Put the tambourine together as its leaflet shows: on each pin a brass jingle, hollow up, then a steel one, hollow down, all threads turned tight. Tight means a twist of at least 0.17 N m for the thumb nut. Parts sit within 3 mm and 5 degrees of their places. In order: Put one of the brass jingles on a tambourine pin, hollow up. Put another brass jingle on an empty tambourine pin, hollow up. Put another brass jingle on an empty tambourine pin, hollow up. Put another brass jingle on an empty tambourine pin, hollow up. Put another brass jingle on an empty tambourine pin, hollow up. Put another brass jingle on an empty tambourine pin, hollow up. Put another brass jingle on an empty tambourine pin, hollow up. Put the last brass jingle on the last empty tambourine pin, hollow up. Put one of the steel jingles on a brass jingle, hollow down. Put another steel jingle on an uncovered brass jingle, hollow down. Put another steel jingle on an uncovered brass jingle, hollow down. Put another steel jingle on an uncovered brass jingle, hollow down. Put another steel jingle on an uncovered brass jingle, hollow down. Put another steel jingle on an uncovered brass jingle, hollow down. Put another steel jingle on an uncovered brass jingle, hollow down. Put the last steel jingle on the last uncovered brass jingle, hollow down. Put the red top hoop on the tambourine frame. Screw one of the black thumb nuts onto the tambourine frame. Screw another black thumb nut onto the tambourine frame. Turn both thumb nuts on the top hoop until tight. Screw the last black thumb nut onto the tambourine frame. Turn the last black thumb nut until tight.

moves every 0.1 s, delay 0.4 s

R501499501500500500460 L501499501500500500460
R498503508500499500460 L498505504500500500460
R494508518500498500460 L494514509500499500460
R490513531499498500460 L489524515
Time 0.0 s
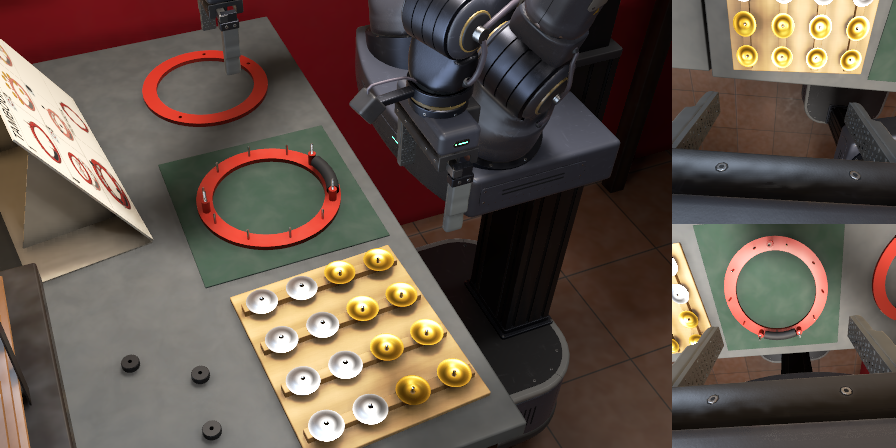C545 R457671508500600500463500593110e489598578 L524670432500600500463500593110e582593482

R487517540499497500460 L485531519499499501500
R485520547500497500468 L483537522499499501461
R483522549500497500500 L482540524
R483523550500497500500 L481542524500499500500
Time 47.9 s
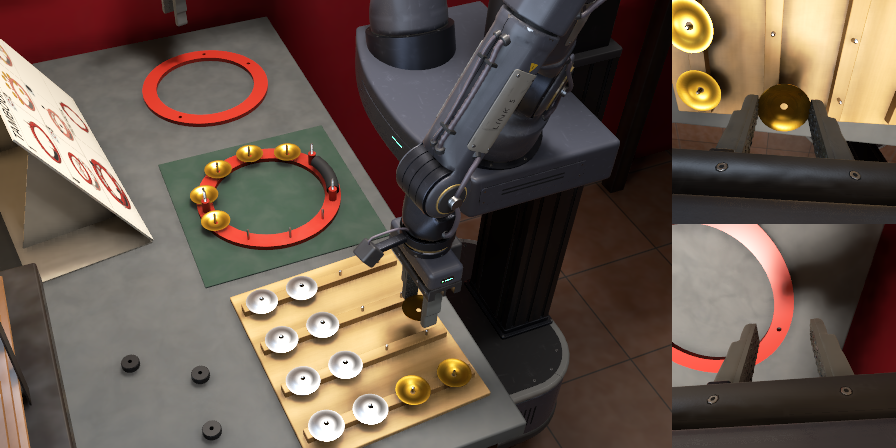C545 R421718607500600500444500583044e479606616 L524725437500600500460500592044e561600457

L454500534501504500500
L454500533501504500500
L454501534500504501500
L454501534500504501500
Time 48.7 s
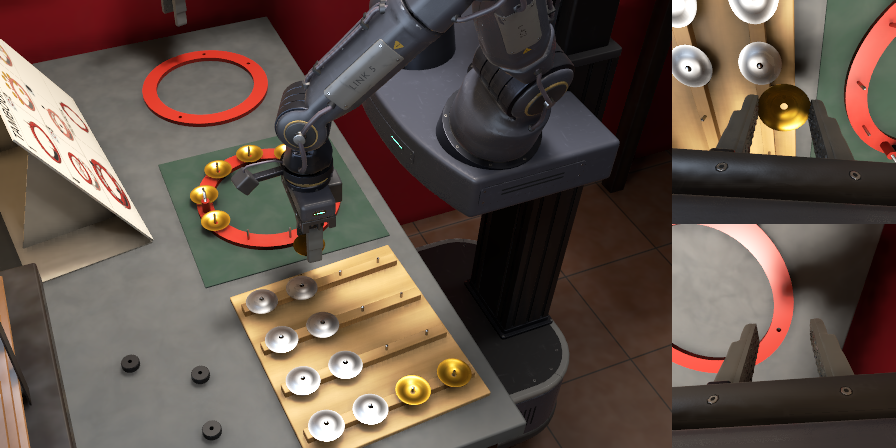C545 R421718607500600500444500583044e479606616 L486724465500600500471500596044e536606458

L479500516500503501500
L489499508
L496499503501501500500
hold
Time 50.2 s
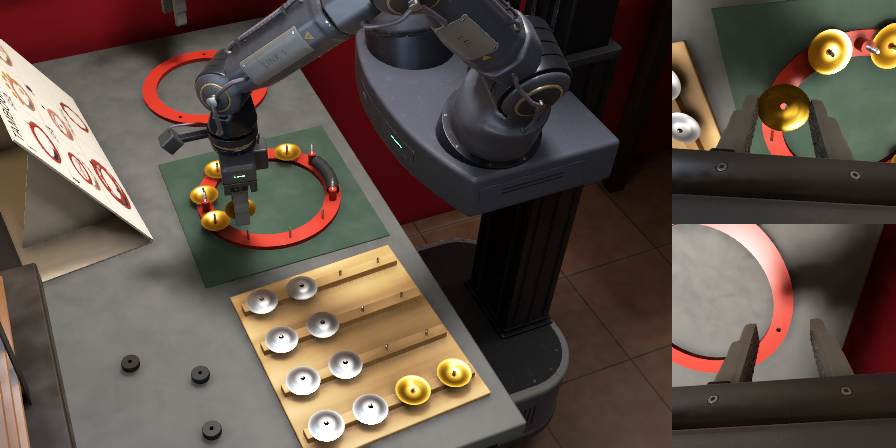C545 R421718607500600500444500583044e479606616 L462724482500600500479500598044e517613463

L504526500
L502522501
L502518500500500500513
L501509499
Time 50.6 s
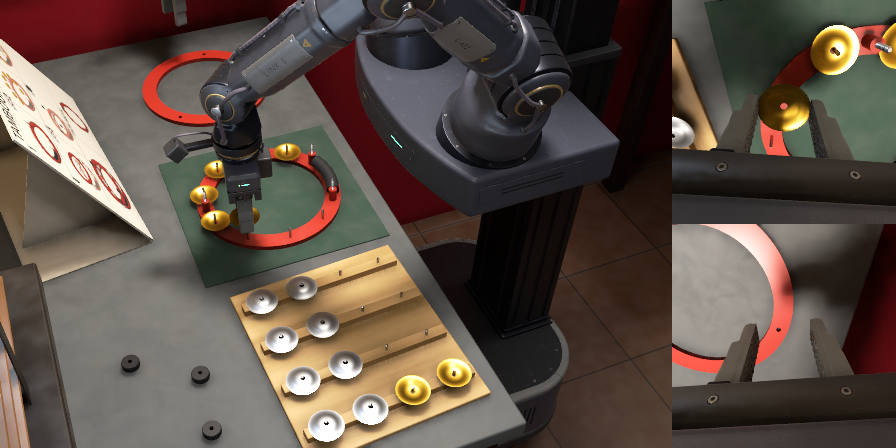C545 R421718607500600500444500583044e479606616 L463730482500600500479500598044e515614463

hold
hold
L501497500
L501488500
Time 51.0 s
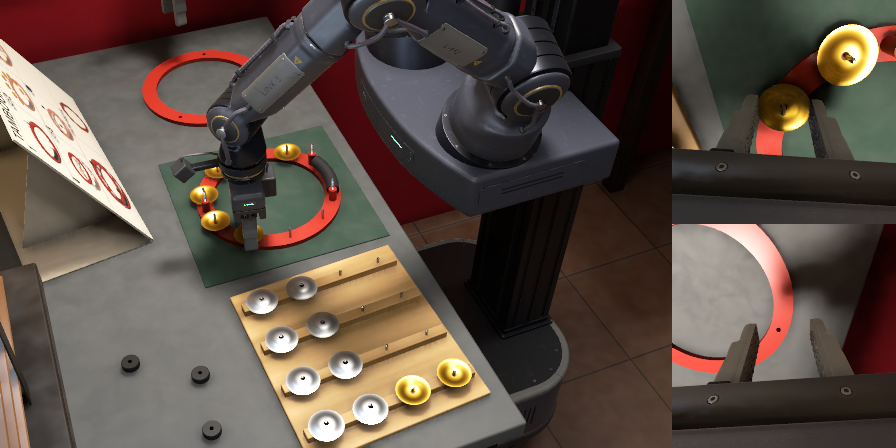C545 R421718607500600500444500583044e479606616 L464739482500600499480500598044e510619464

L502477499
L506467493500499500500
L513465485500497500500
L523476474500497500500e533485486
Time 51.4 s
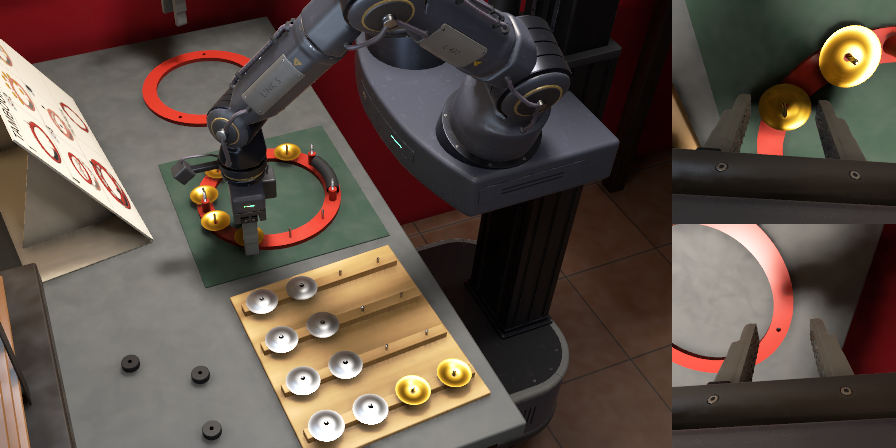C545 R421718607500600500444500583044e479606616 L464738482500600499479500598057e510619463

L531489464500497500500
L534497459501497500500
L536499457500496500500
L535500459500496499500
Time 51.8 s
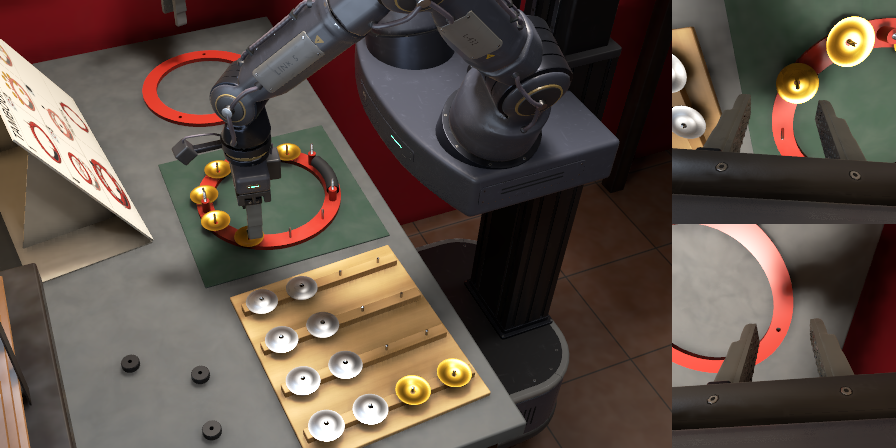C545 R421718607500600500444500583044e479606616 L467726478499600499477500597057e519612462

L535500459500496499500
L535499458500497500500
L536499458500497500500
L534499459500497500500
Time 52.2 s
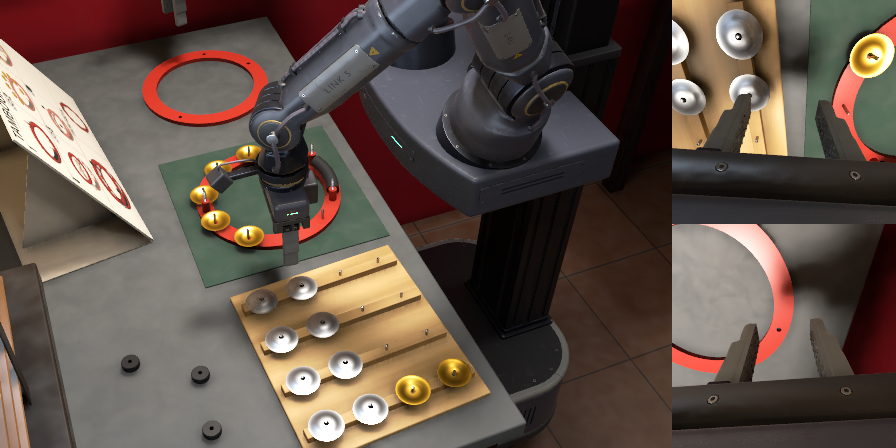C545 R421718607500600500444500583044e479606616 L480724463499600500473500596057e533608456

L534500458499496500500
L534500459499496500500
L536500458500497500500
L535500459500497500500
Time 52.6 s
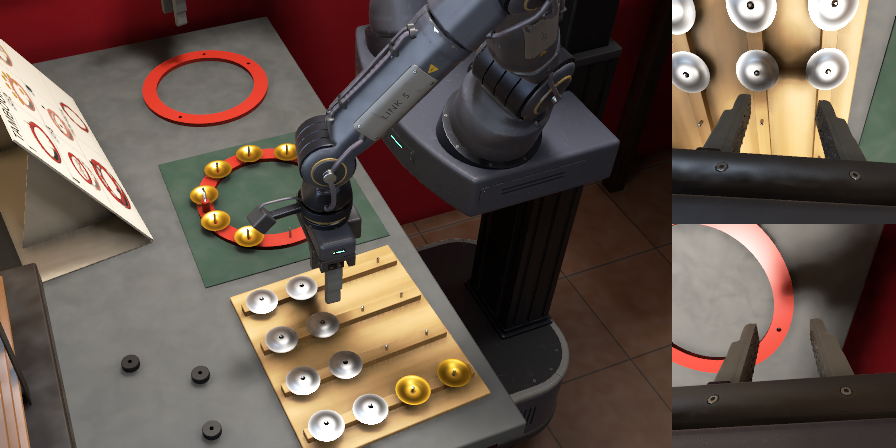C545 R421718607500600500444500583044e479606616 L494724446500600500468500595057e545606452

L534501460500496500500
L530504464500496500500
L526507470500497500500
L518511480499498499500
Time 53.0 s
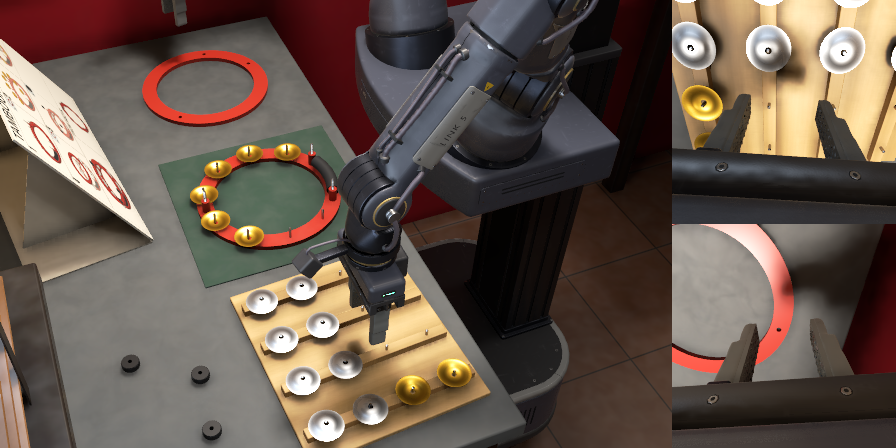C545 R421718607500600500444500583044e479606616 L510724426499600500463500593057e554606450

L511513487
L505509494
hold
hold
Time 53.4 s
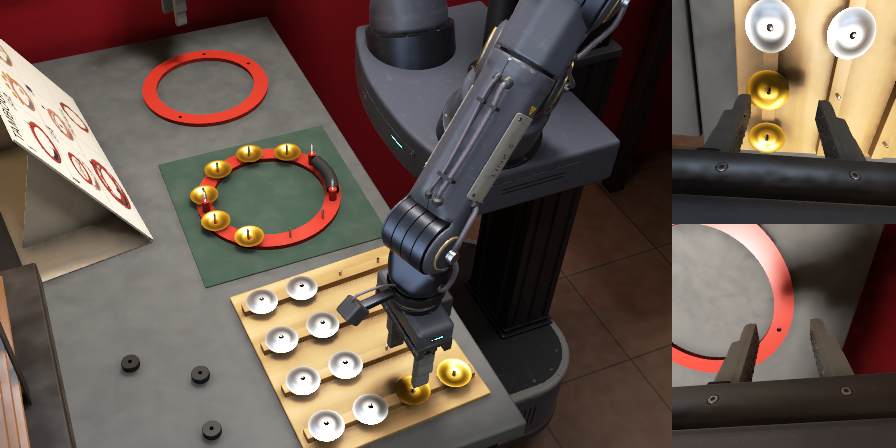C545 R421718607500600500444500583044e479606616 L522727412499600500459499591057e559608447

hold
hold
hold
L500500501
hold
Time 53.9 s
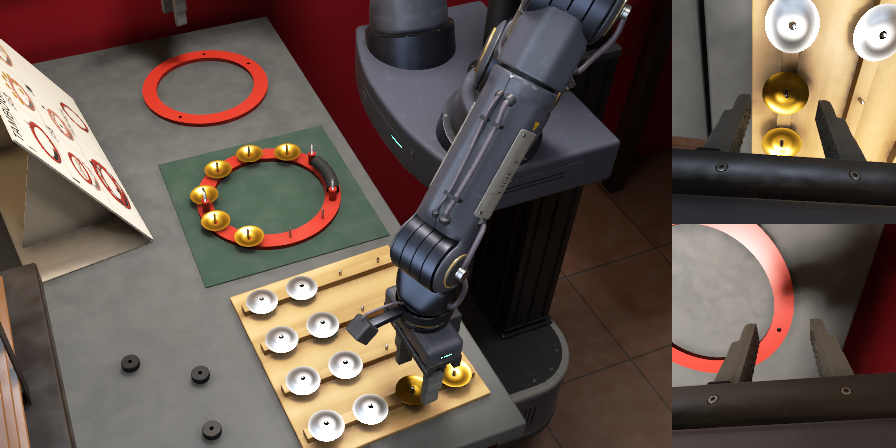C545 R421718607500600500444500583044e478606616 L524730410500600500458500591057e558610444

hold
L501499501
hold
L500500501
L500507500
L500514500500500501500e499510490
L500517500
L500513501
L501507501
L501502501500500500500
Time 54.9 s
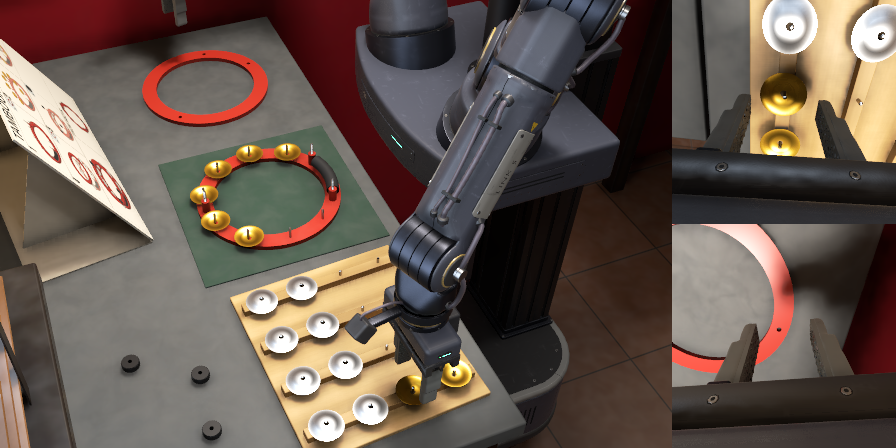C545 R421718607500600500444500583044e479606616 L523731410500600499458501591057e558611444

hold
L500499500500500500483
hold
hold
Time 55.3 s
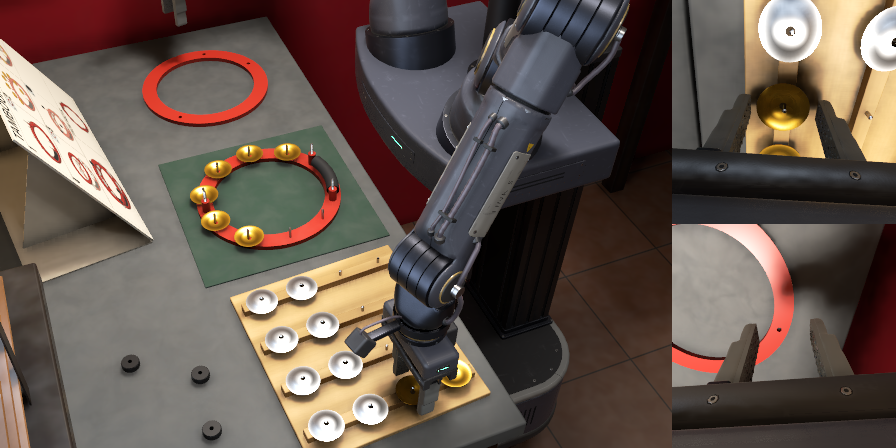C545 R421718607500600500444500583044e479606616 L523737410499600500458500591057e557614440

hold
hold
hold
L501498501
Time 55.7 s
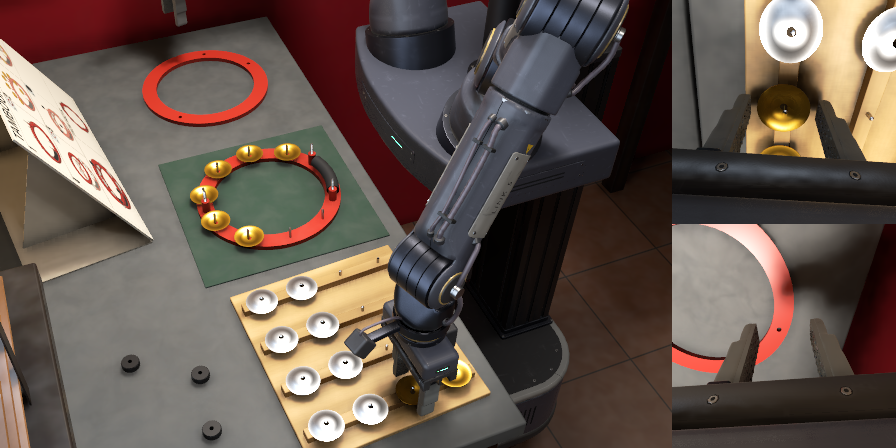C545 R421718607500600500444500583044e479606616 L523737410500600500458500591057e557614440

L501488501
L500477502
L495469510
L488469521
L481478533
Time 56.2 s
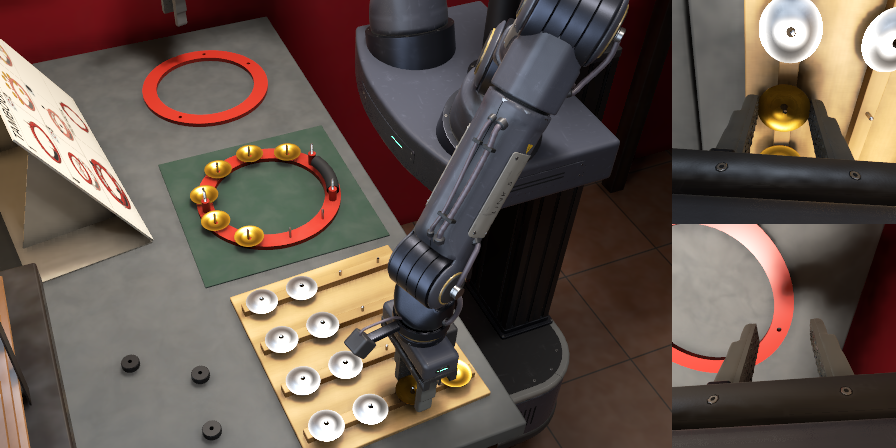C545 R421718607500600500444500583044e479606616 L523737410500600500458500591043e557614440

L475489541
L473498545
L473500546
L474500546
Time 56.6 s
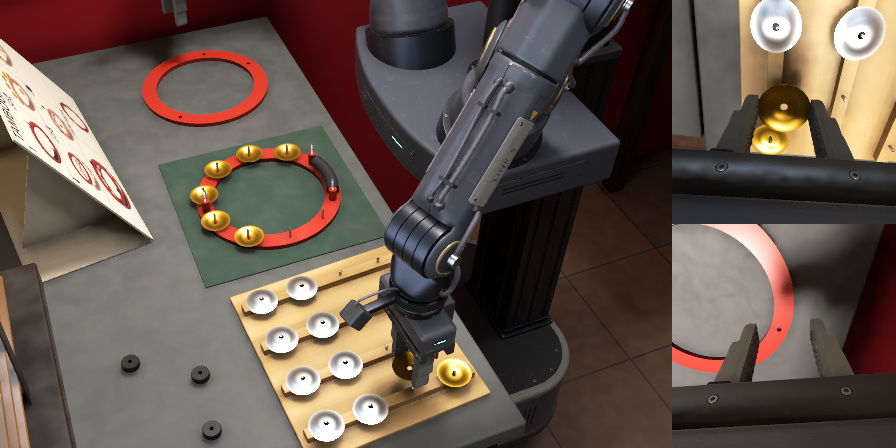C545 R421718607500600500444500583044e479606616 L521726414499600499458500591044e559607447

L473500546
L473501546
L473501545
L473500545
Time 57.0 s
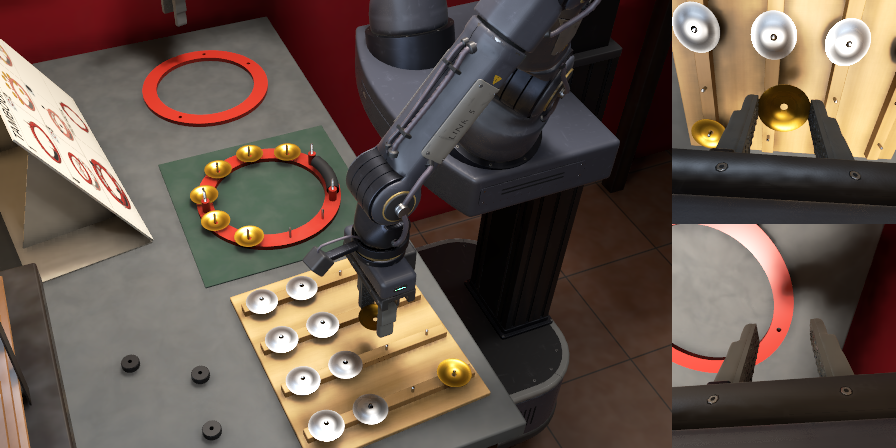C545 R421718607500600500444500583044e479606616 L509724432500600499458501591044e555604452

L473500547e475504506
L473500546
L474500544
L476500540
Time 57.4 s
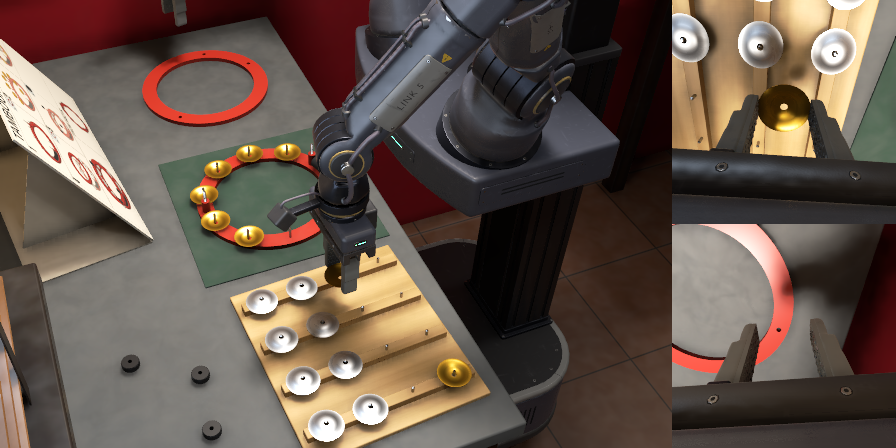C545 R421718607500600500444500583044e479606616 L498724450500600499458501591044e546604455

L480500534
L484500528
L489500521
L494499511
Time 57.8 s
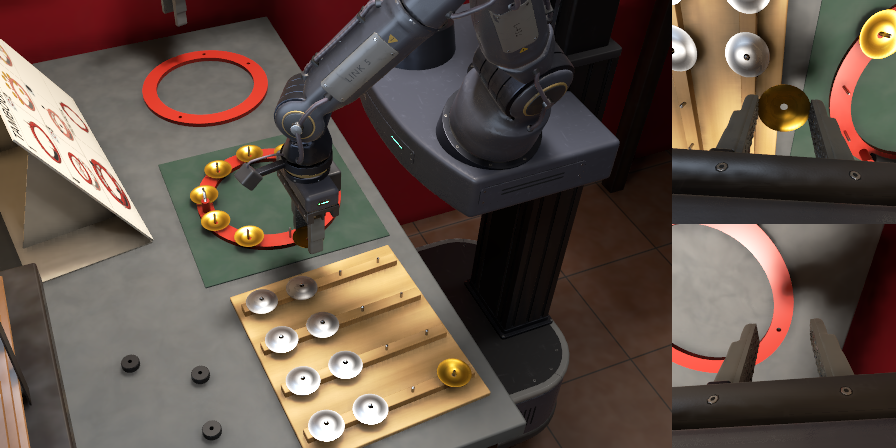C545 R421718607500600500444500583044e479606616 L486724469500600499458501591044e535605459

hold
hold
hold
L501500500
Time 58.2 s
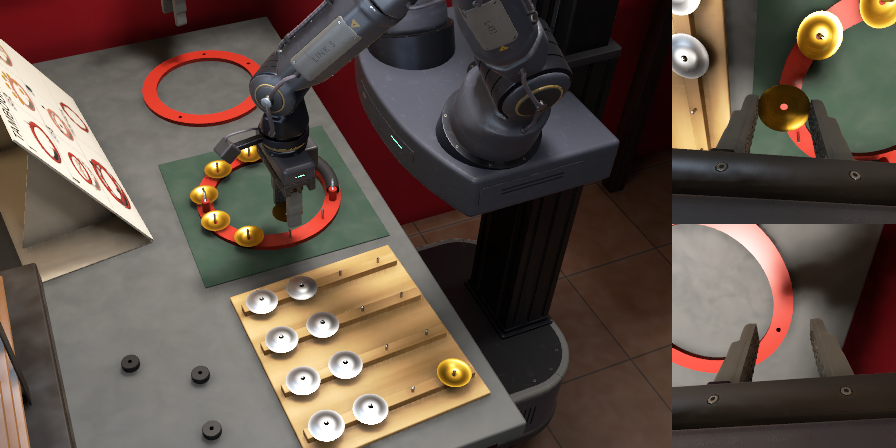C545 R421718607500600500444500583044e479606616 L479725482500600499458501591044e527606463

L501502500
L504510501
L506519502501500500500
L506525502
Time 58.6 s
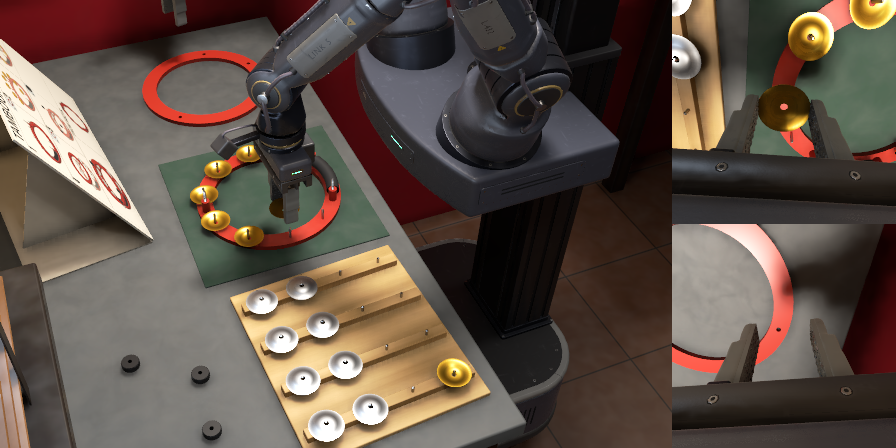C545 R421718607500600500444500583044e479606616 L478724482500600500458500591044e526606464

L504527500
L502523500
L502517500500500500513
L501509500
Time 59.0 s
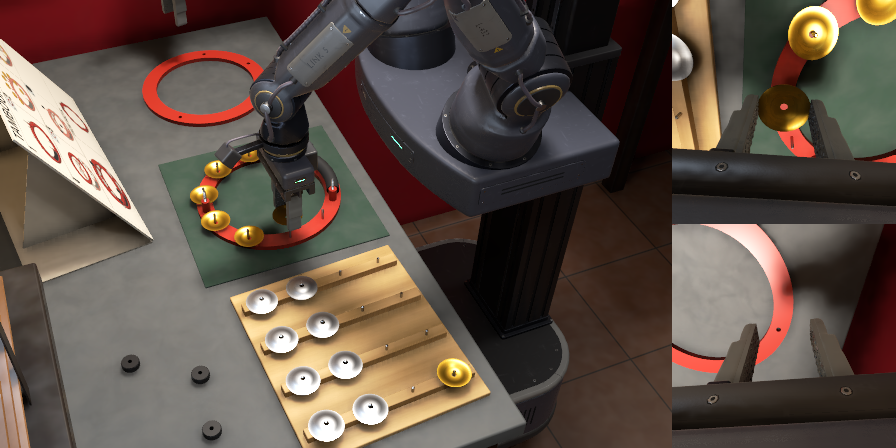C545 R421718607500600500444500583044e479606616 L479730483500600500458500591044e524608464

L501503500
hold
hold
hold
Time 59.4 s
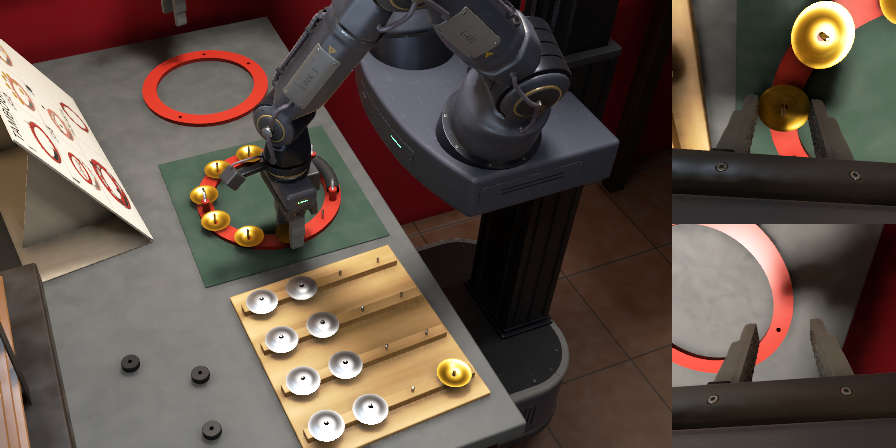C545 R421718607500600500444500583044e479606616 L480739483500600501458499591044e517613464

L501497500
L501487500
L502475499
L508467492
L516466482
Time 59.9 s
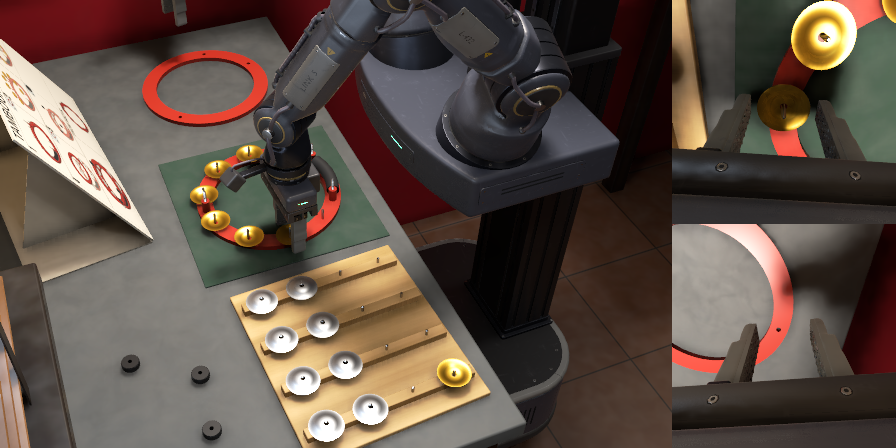C545 R421718607500600500444500583044e479606616 L480739483500600500458499591057e516613464

L526477470
L533490462
L538498457
L538500458
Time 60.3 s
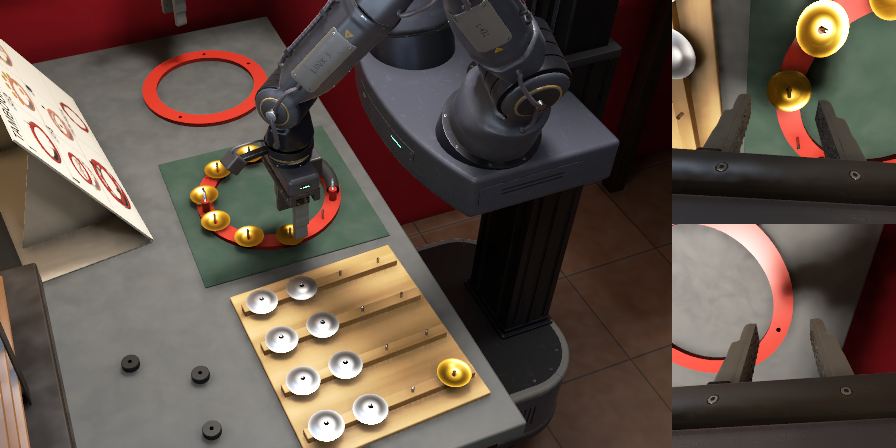C545 R421718607500600500444500583044e479606616 L481730482500600500458500591057e524608464

L537500458
L538499457
L538499457499500500500
L537499457
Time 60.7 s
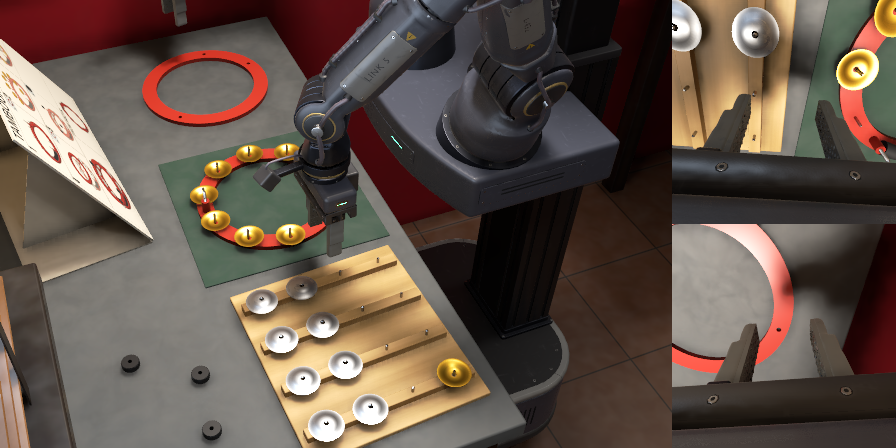C545 R421718607500600500444500583044e479606616 L495724465500600501458499591057e540603459

L538500456
L537500458
L537500458
L536500458
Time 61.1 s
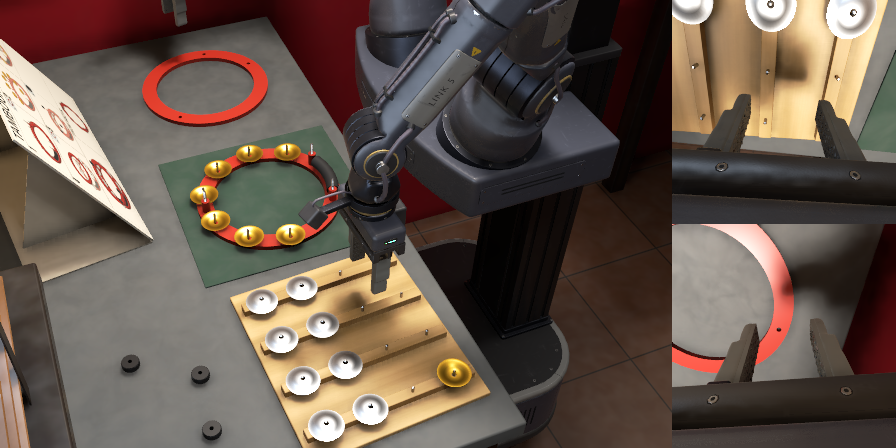C545 R421718607500600500444500583044e479606616 L509724450499600501458499591057e553601457

L533503463
L529507468e509508488
L520512477
L513515486
